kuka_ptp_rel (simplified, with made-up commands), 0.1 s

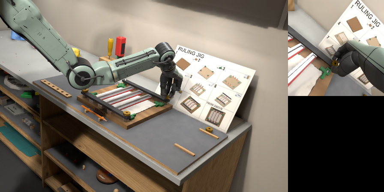R joints 29 34 76 20 -80 -32, 718 -252 841, -2 1 -100, 100 10 -2, 22, tips 19 36 148, 31 76 150, 8 77 149, -13 49 76. Torso joints 591. Base. Camera -349 -937 1406, 72 55 -42, 64 -75 12

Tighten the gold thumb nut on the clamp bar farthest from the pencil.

PTP_REL {A1 -1.51, A2 -0.94, A3 1.73, A4 -5.50, A5 0.65, A6 8.55}
GRIP(6.4)
